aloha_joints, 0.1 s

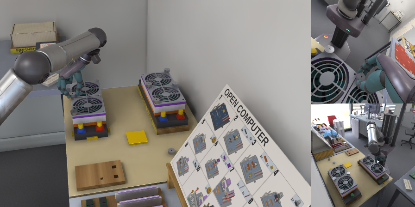R joints -4 49 46 58 -7 110 -132, 473 240 99, 0 -1 -100, -100 5 0, 18, tips 15 29 125, 24 62 126, 6 63 126, -10 40 66, -22 39 60. Torso joints 501. Base. Camera 245 -1001 848, 36 76 -54, 91 -41 2
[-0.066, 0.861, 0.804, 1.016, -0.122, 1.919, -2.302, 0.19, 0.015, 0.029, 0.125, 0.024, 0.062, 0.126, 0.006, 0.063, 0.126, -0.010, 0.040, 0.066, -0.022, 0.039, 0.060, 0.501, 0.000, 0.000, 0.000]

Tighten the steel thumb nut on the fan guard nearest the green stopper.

[-0.017, 0.833, 0.793, 1.063, -0.037, 1.827, -2.177, 0.04, 0.016, 0.033, 0.123, 0.023, 0.061, 0.125, 0.006, 0.064, 0.124, -0.010, 0.040, 0.065, -0.021, 0.039, 0.058, 0.501, 0.000, 0.000, 0.000]
